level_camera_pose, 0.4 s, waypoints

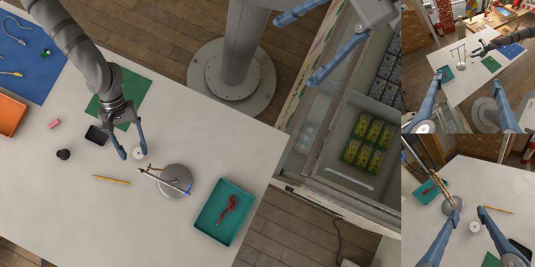R -219 952 79, 17 68 -71, -97 0 -24, 47. L 175 575 240, -65 67 -36, -37 13 92, 124. Camera 1108, -2 99 14, 100 2 0
R445738270517568429403500476047 L544644310435567464463513592124

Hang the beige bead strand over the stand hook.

R440734283518569429403500476047
